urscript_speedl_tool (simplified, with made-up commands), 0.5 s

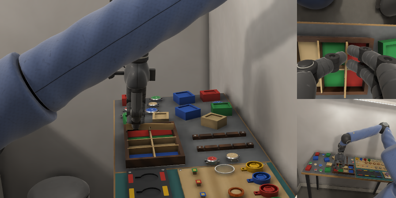R -58 493 1294, -8 100 4, -3 -4 100, 0, tips 0 -11 176, 15 10 177, -15 10 177. Base. Camera 550, -1 32 95, 100 5 0

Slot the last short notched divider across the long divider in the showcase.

speedl(in_tool([-0.003, 0.002, 0.005, -0.01, -0.05, -0.03]), a=5)
rq_move(254)
set_thumb([0.000, 0.000, 0.000])
set_index([0.000, 0.000, 0.000])
set_middle([0.000, 0.000, 0.000])
set_base([0.000, 0.000, 0.000])
